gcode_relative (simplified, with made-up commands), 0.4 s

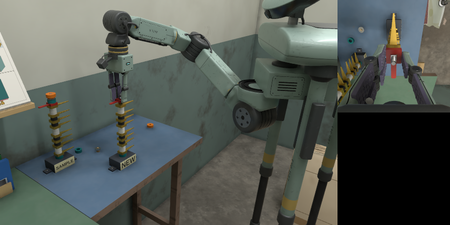R 690 5 273, 0 0 -100, -85 52 0, 25. Base. Camera 459 923 608, 6 -92 -39, -100 -8 3

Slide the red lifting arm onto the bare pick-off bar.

G91 G1 X0.0 Y0.1 Z-7.8 A0.0 B0.0 C0.0 S38.5
